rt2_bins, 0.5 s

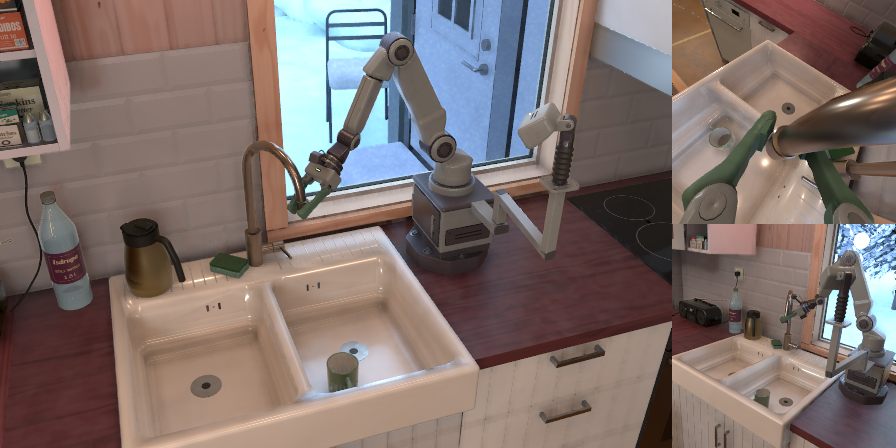R 454 89 430, 72 37 -59, 44 -90 -3, 21. Camera 798 1517 1303, -25 -81 -53, -95 30 -2

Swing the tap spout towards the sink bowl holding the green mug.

0 111 120 128 128 129 140 102
